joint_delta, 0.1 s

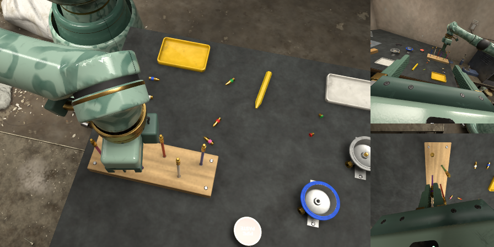R joints 108 20 -83 51 129 -122 20, 674 -198 118, 1 0 -100, -80 60 0, 7. L joints -5 60 36 139 119 -45 172, 454 257 240, 66 -74 -10, -74 -67 6, 110. Torso joints 204. Camera 861 -238 627, -32 24 -92, 60 80 0

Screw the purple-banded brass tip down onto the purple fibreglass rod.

R524504439502526545790498 L500500497499499501498500 T501
